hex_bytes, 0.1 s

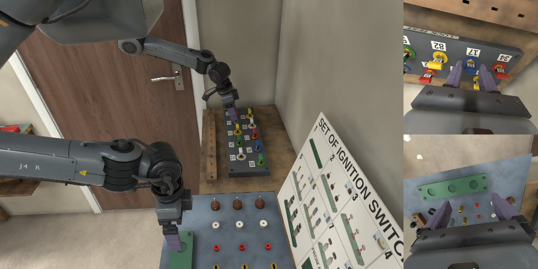R -114 544 369, 0 100 0, 2 0 100, 94. L 79 613 953, 24 97 0, 2 0 100, 39. Base. Camera 652, -6 59 80, 99 10 0

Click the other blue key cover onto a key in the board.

8008008008008008000007DB80176B80080080094E800800800
